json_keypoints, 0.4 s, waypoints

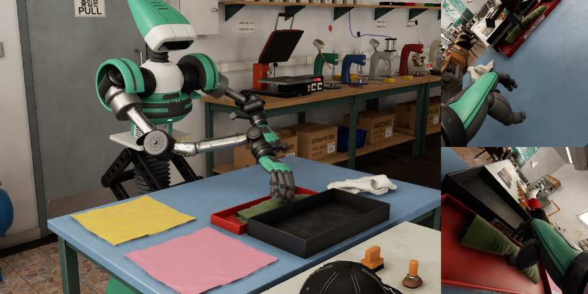R 706 -136 43, 21 -27 -94, 93 -25 27, 43, tips 15 18 124, 21 76 125, 4 76 125, -13 76 121, -27 78 110. L 438 144 54, 1 -1 -100, -92 39 -1, 60, tips 15 -9 124, 24 -84 125, 6 -84 125, -10 -40 66, -21 -39 59. Base. Camera 1519 -1347 555, -64 73 -23, 76 65 -1
{"right": {"points": [681.5, -103.9, 156.4, 677.1, -127.9, 34.8, 735.5, -143.7, 52.1], "thumb": [14.6, 18.0, 124.0], "index": [21.1, 76.0, 125.1], "middle": [4.1, 75.8, 125.3], "ring": [-12.6, 76.4, 121.3], "little": [-27.3, 78.4, 109.6]}, "left": {"points": [436.8, 145.7, 173.7, 400.7, 159.6, 53.3, 474.5, 128.3, 54.2], "thumb": [15.1, -9.2, 124.2], "index": [23.9, -84.3, 125.3], "middle": [6.1, -84.4, 125.1], "ring": [-9.9, -40.2, 66.1], "little": [-21.0, -39.1, 59.4]}, "base": [0.0, 0.0, 0.000]}

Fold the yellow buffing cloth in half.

{"right": {"points": [675.5, -103.6, 197.2, 664.9, -125.9, 73.9, 735.0, -144.9, 94.4], "thumb": [14.6, 11.3, 124.0], "index": [21.1, 82.4, 125.1], "middle": [4.1, 82.5, 125.3], "ring": [-12.6, 82.5, 121.3], "little": [-27.4, 84.6, 109.6]}, "left": {"points": [436.8, 145.6, 173.7, 400.6, 159.6, 53.3, 474.6, 128.2, 54.2], "thumb": [15.2, -8.9, 124.2], "index": [23.9, -84.5, 125.2], "middle": [6.0, -84.6, 125.2], "ring": [-9.9, -41.1, 66.1], "little": [-21.6, -39.0, 59.5]}}
